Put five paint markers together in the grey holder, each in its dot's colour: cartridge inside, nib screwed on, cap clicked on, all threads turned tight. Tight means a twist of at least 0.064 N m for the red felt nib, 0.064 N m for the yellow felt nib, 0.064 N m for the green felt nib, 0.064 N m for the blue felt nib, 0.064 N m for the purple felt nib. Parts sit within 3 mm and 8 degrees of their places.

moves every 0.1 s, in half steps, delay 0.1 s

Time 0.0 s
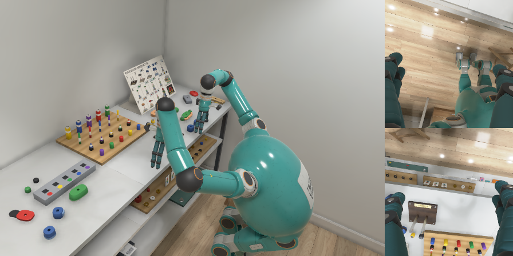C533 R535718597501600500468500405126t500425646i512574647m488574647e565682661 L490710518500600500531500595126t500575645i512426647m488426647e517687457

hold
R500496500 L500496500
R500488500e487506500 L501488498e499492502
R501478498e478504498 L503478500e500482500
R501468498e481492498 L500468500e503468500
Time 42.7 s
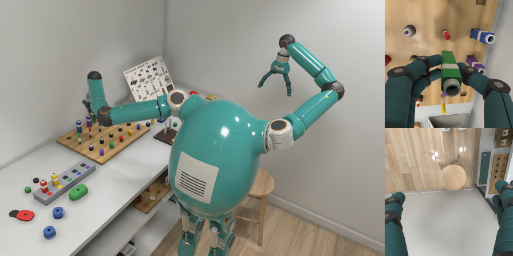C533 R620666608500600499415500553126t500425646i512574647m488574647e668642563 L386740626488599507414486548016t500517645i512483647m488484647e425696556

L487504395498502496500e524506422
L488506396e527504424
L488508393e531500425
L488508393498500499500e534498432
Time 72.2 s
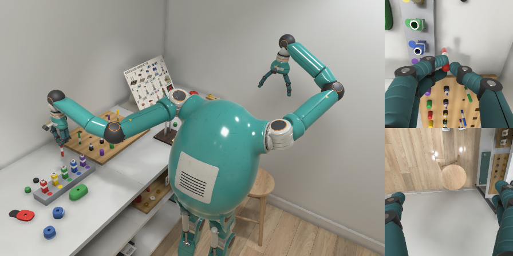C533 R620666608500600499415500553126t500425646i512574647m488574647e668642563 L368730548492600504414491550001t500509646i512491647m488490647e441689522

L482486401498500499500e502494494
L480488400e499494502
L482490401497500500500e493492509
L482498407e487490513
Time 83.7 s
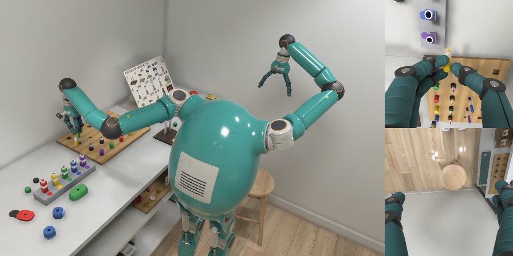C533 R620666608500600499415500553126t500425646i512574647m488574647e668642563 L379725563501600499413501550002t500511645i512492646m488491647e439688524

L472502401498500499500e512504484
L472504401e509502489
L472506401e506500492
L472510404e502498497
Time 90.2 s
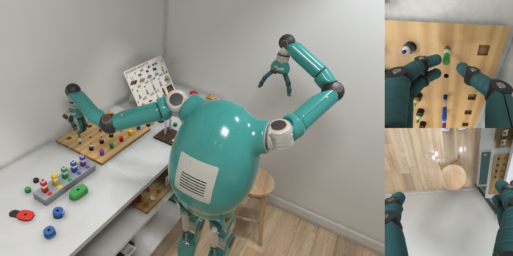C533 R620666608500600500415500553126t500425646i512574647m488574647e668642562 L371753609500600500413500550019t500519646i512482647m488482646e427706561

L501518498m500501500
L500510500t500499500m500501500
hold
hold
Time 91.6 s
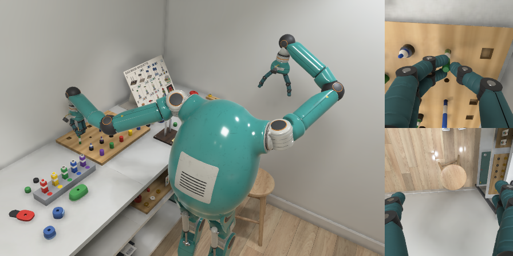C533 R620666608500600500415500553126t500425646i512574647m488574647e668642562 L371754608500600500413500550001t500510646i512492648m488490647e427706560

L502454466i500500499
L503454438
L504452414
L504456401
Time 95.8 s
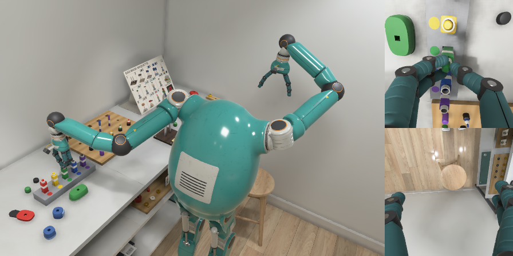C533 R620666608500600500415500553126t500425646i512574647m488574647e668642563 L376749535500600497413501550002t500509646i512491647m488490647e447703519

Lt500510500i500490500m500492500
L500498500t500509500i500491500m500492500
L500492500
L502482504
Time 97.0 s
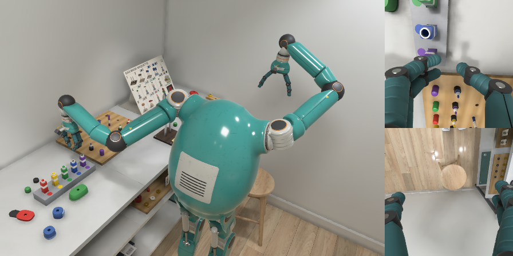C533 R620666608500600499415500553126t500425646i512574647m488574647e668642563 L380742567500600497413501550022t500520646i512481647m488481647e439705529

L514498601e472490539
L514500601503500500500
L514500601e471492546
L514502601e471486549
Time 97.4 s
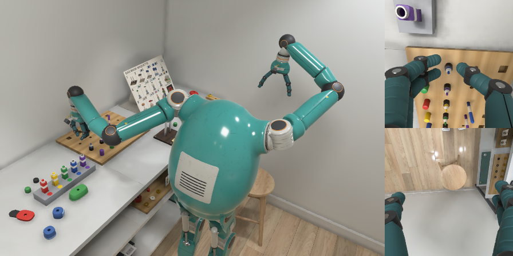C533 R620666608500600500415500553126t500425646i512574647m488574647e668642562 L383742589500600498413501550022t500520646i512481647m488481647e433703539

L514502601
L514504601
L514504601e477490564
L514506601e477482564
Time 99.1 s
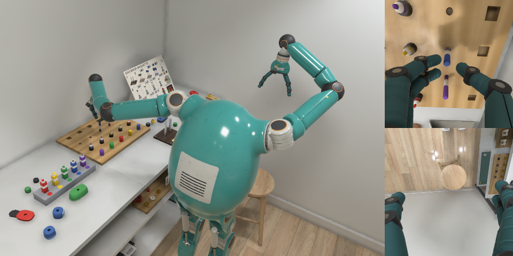C533 R620666608500600500415500553126t500425646i512574647m488574647e668642563 L390753642500600500413500550018t500517645i512483646m488483646e424699576

L502520501t500498500
L499518502t500499500
Lt500500499
L500504500t500501500
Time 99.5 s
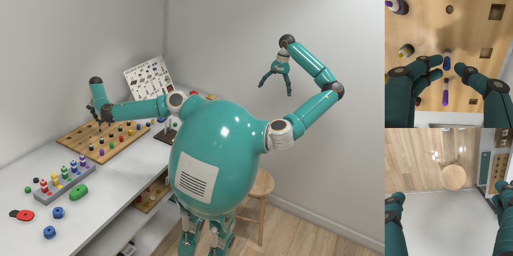C533 R620666608500600499415500553126t500425646i512574647m488574647e668642563 L390756643500600500413500550015t500516645i512484647m488484647e424701577

hold
hold
Lt500496500i500504500m500504500
L500502500t500495500i500505500m500505500
Lt500495500i500505500m500505500
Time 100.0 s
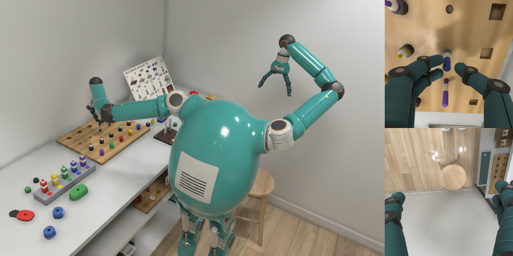C533 R620666608500600500415500553126t500425646i512574647m488574647e668642563 L390756643500600500413500550011t500515645i512486647m488486647e424701576

Lt500495500i500505500m500505500
Lt500495500i500505500m500505500
L500496500t500495500i500505500m500505500
L500484500t500500499i500506500m500506500
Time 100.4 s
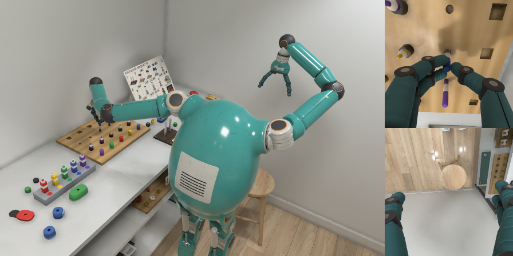C533 R620666608500600500415500553126t500425646i512574647m488574647e668642563 L390756643500600500413500550002t500510646i512491647m488491647e424701576

L500472497t500499499i500502499m500501499
L500464484
L499462469t500497499
L495460442
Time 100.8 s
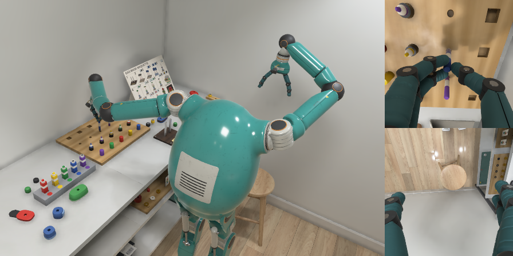C533 R620666608500600499415500553126t500425646i512574647m488574647e668642563 L390749639500600500413500550002t500511646i512492647m488492647e423698573

L492460417
L492464404498500499500e507490421
L490468400e511492422
L490470400e517488421
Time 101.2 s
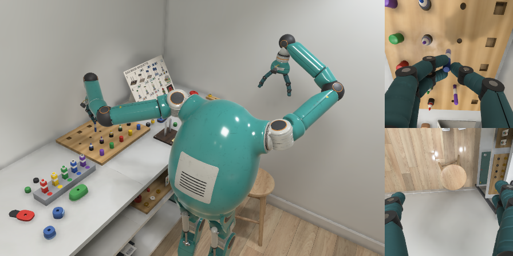C533 R620666608500600500415500553126t500425646i512574647m488574647e668642562 L388740619500600500413500550002t500510645i512491647m488491647e425695556

L491472399e520486424
L491472399
L491474399500500497500
L490476397
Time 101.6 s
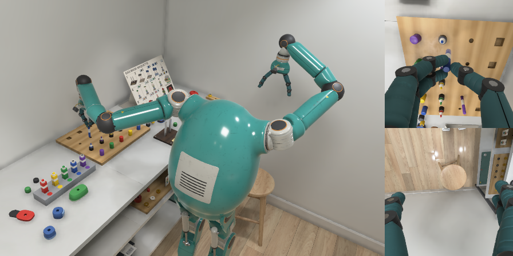C533 R620666608500600500415500553126t500425646i512574647m488574647e668642563 L387734597500600500413500549002t500510645i512491647m488491647e430691539

L491476399
L490476397498500499500e532486444
L490478397e531494451
L490482397498500499500e532502457
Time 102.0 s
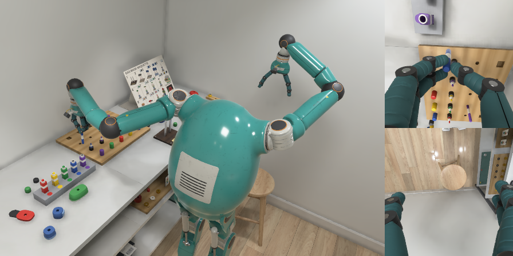C533 R620666608500600499415500553126t500425646i512574647m488574647e668642563 L385729574501600499413501550002t500510645i512491647m488491647e437688526

L490486397e531508461
L490494400e529512467
L493504410e527512473
L494516437e519512482
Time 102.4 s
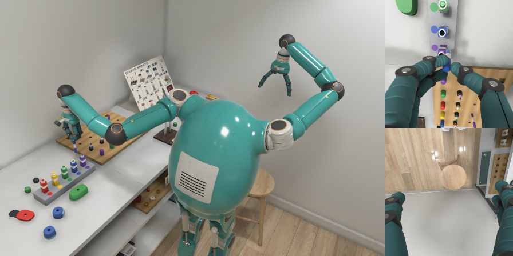C533 R620666608500600500415500553126t500425646i512574647m488574647e668642563 L383727552502600499413502549002t500510645i512491647m488491647e444691518

L496522466
L498516486
hold
hold
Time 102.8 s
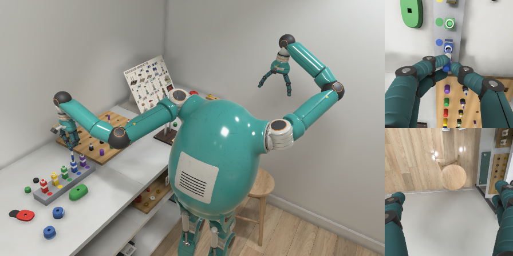C533 R620666608500600500415500553126t500425646i512574647m488574647e668642563 L382730547502600499413502550002t500510645i512491647m488491647e446692517

hold
L502502501497500500500
L502504501496500502500
L502504501
L500504500
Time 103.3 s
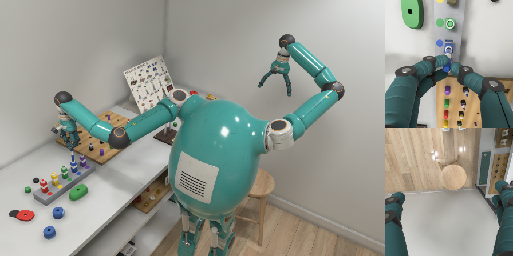C533 R620666608500600499415500553126t500425646i512574647m488574647e668642563 L383731547501600497413502550002t500510645i512491647m488491647e446692516

L500506500
L500506500
L500510500
L500514500
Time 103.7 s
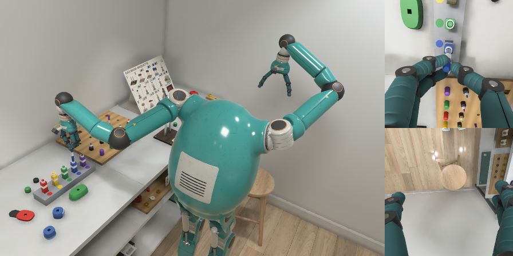C533 R620666608500600500415500553126t500425646i512574647m488574647e668642563 L383732547501600497413502549002t500510645i512491647m488491647e446693516

L500520500
L500526500
L500536500
L499546502
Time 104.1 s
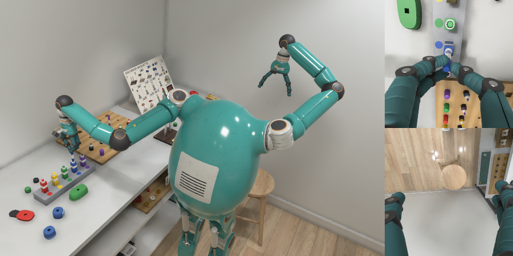C533 R620666608500600500415500553126t500425646i512574647m488574647e668642563 L383737547501600497413502549002t500510645i512491647m488491647e447696517

L500550500
L500546500e506530505
L500536500
L499524502
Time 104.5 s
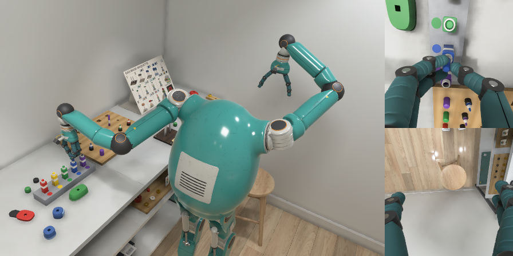C533 R620666608500600500415500553126t500425646i512574647m488574647e668642562 L383747547501600497413502550002t500510645i512491647m488491647e448702517

L500512500
hold
hold
hold
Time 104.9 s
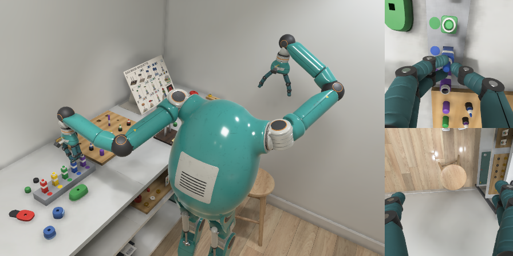C533 R620666608500600499415500553126t500425646i512574647m488574647e668642562 L383750547501600497413502550002t500510645i512492647m488492646e448702517

L500500500t500499500i500500499
L500498500t500504500i500496500m500496500
Lt500508500i500491500m500491500
L500498500t500509500i500490500m500490500
L500490500
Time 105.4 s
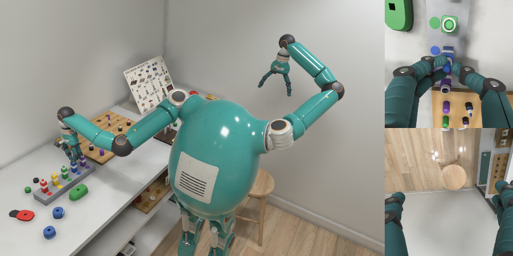C533 R620666608500600500415500553126t500425646i512574647m488574647e668642562 L383749547501600497413502550011t500515645i512487646m488487646e448702517

L501482506
L503476525
L507476549
L513480574e476504527
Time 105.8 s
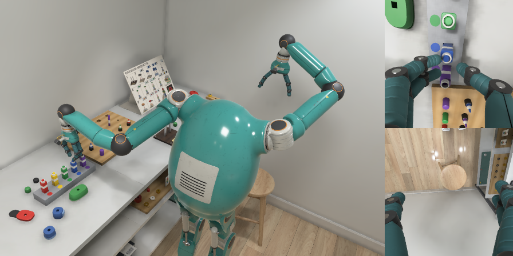C533 R620666608500600500415500553126t500425646i512574647m488574647e668642562 L383745551501600497413502549021t500520646i512481646m488481646e446700519

L516486595e470510538
L517490603e467510545
L517494603e466510549
L516496605e466510555
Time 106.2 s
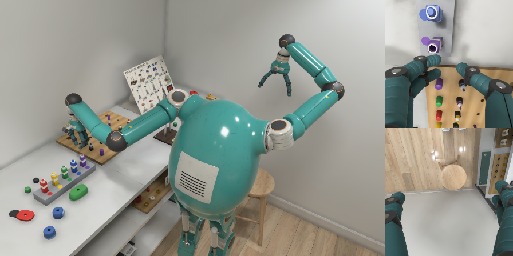C533 R620666608500600499415500553126t500425646i512574647m488574647e668642563 L387742572500600497413502550022t500520646i512481646m488481646e439702528

L516498605e467510558
L518498606503502500500e465496557
L517498603e466484555
L516500602502500501500
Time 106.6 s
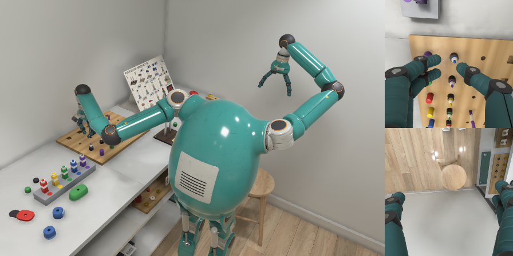C533 R620666608500600500415500553126t500425646i512574647m488574647e668642563 L390742596501600498414502550022t500520646i512481646m488481646e432702541

L516502605
L518502606e471482569
L516502605e474476571
L516504602503500500500
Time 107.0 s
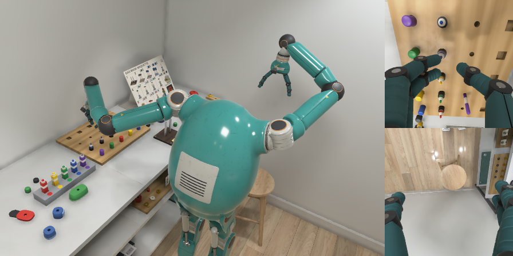C533 R620666608500600500415500553126t500425646i512574647m488574647e668641562 L394742619500600498413501550022t500520646i512481646m488481646e425698557

L519506605
L519508605e490486584
L516512602502500501500e492478583
L515518596
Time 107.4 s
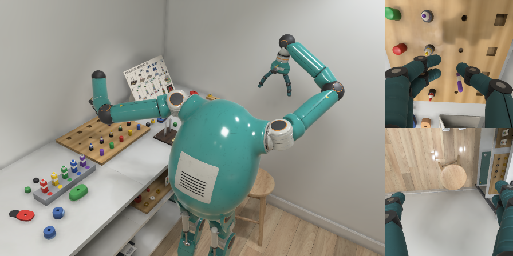C533 R620666608500600500415500553126t500425646i512574647m488574647e668642562 L397744642501600499414501550022t500520646i512481646m488481646e423696576

L514524588
L510528564502500501500
L506528538
L502518514
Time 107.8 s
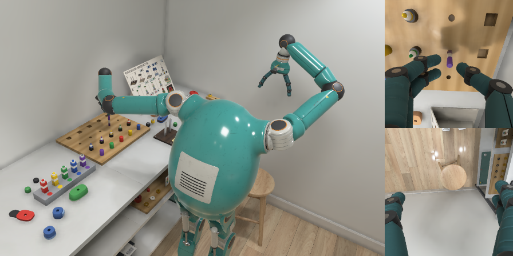C533 R620666608500600499415500553126t500425646i512574647m488574647e668642562 L400750659500600499414501550022t500520646i512481646m488481646e424696590

hold
hold
hold
L500510500t500497500i500503500m500503500
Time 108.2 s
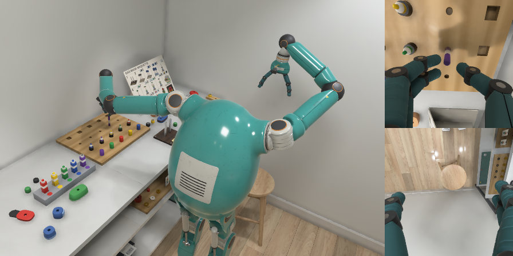C533 R620666608500600500415500553126t500425646i512574647m488574647e668642562 L400751660500600500414500550022t500520646i512481646m488481646e424697590

L500520500t500498500i500501500m500501500
L500522500t500498500i500503500m500503500
L500520500t500498500i500501500m500501500
Lt500499500i500502500m500501500
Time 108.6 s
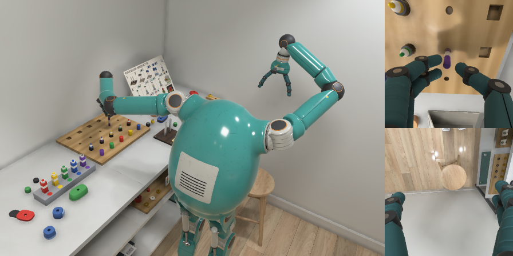C533 R620666608500600500415500553126t500425646i512574647m488574647e668642562 L400756660500600500414500550017t500517646i512483646m488483646e425698590

Li500501500
hold
hold
L500502500t500495500i500505500m500505500
hold
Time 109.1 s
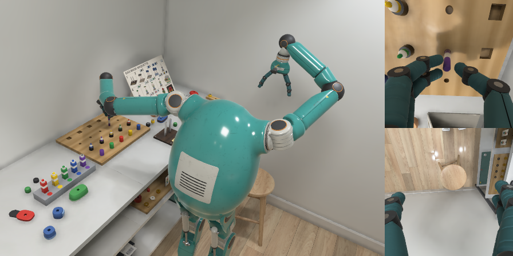C533 R620666608500600500415500553126t500425646i512574647m488574647e668642562 L400756660500600500414500550014t500516646i512485646m488484646e425699590

L500502500t500495500
Lt500495500i500505500m500505500
Lt500495500i500505500m500505500
L500498500t500495500i500505500m500505500
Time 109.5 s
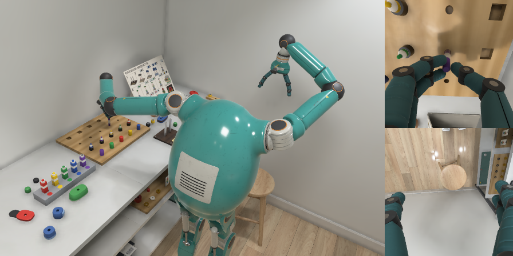C533 R620666608500600500415500553126t500425646i512574647m488574647e668642562 L400756660500600500414500550003t500510646i512490647m488490647e425699590

L502486501t500500499i500505500m500500499
L501470498t500498499i500501499m500502499
L498462483
L496460463
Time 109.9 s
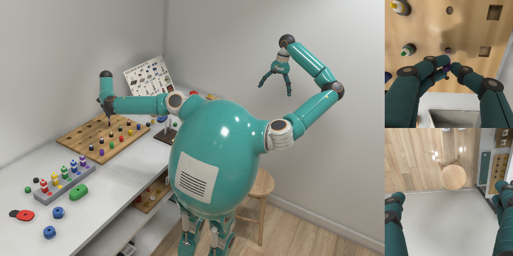C533 R620666608500600499415500553126t500425646i512574647m488574647e668642562 L400751658500600500414500550001t500510646i512492647m488490647e424696588

L493460435
L490460413e492494420
L489464399e497498411
L488468396498500499500
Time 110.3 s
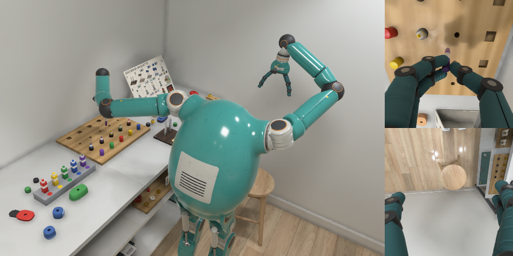C533 R620666608500600499415500553126t500425646i512574647m488574647e668642563 L398742641500600500413500550001t500509646i512491646m488490647e423694571

L488470396
L488472393
L488474393498500499500
L488476393
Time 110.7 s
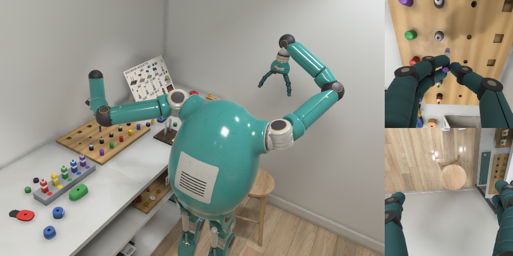C533 R620666608500600499415500553126t500425646i512574647m488574647e668642563 L396736617500600500413500550001t500509646i512491646m488490647e425692551

L487476395e525490423
L488476396497500498500e530490427
L489478394e533488429
L488480393e538486430
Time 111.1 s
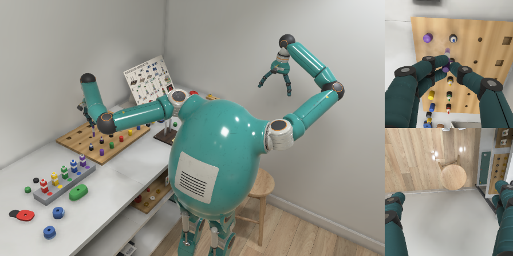C533 R620666608500600499415500553126t500425646i512574647m488574647e668642563 L393730594501600499413501550001t500509646i512491646m488490647e432689534

L488482393e538492436
L488484393e539504444
L488494396e539512454
L489502404498500499500e536514462
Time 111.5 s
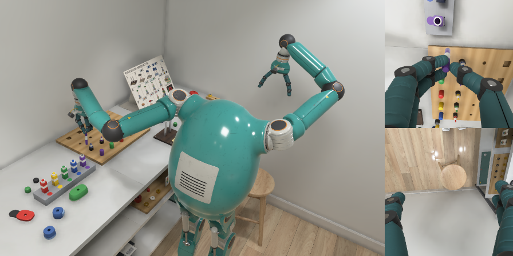C533 R620666608500600500415500553126t500425646i512574647m488574647e668642563 L391727570501600498413502550001t500509646i512491646m488490647e441690521

L491514431e526514474
L496522461
L498516483
L500506497
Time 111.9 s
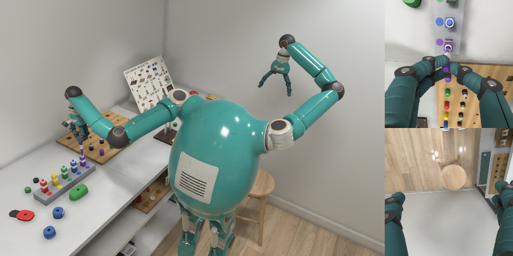C533 R620666608500600500415500553126t500425646i512574647m488574647e668642562 L390730559501600498413502550001t500509646i512491646m488490647e445692517

hold
hold
L499502502501500498500
L499504502
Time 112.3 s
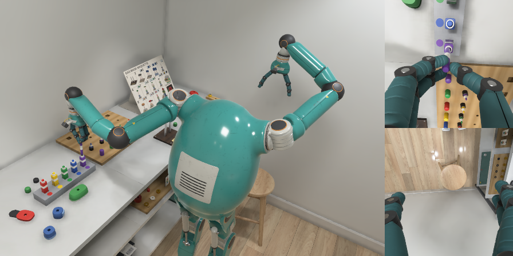C533 R620666608500600500415500553126t500425646i512574647m488574647e668642562 L390731560502600498413502550001t500509646i512491646m488490647e445692517

L499506502503500500500
hold
L500504500
L500506500
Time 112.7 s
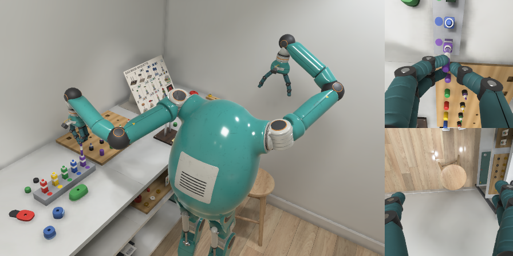C533 R620666608500600500415500553126t500425646i512574647m488574647e668642562 L389731560502600499413502550001t500509646i512491646m488490647e445693517

L500510500
L500512500
L500520500
L500528500
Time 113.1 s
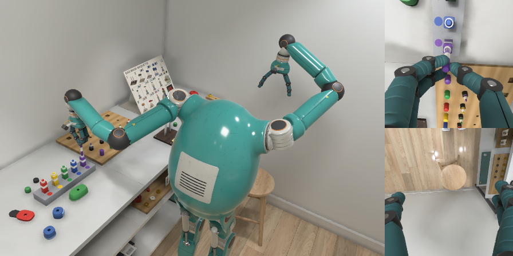C533 R620666608500600500415500553126t500425646i512574647m488574647e668642562 L389735560502600499413502550001t500509646i512491646m488490647e446695517

L498538499
L500546500
L500548500e508530503
L500546500e508530506
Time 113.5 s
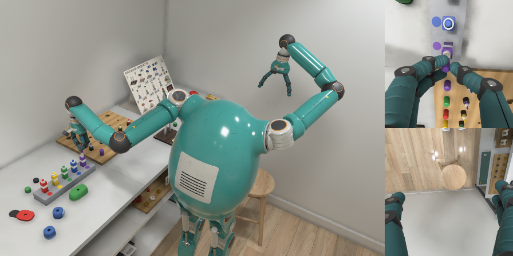C533 R620666608500600500415500553126t500425646i512574647m488574647e668642562 L389745560502600499413502550001t500509646i512491646m488490647e447700517

L500536500
L500524500
L500512500
hold
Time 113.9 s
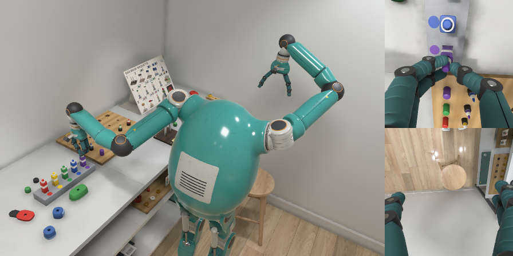C533 R620666608500600500415500553126t500425646i512574647m488574647e668642563 L389750560502600499413502550001t500509646i512492646m488490647e448703518

hold
Lt500499499i500499500m500500499
L500498500t500505500i500494501m500495500
Lt500512500i500488501m500490500
L500498500t500514500i500487500m500488500
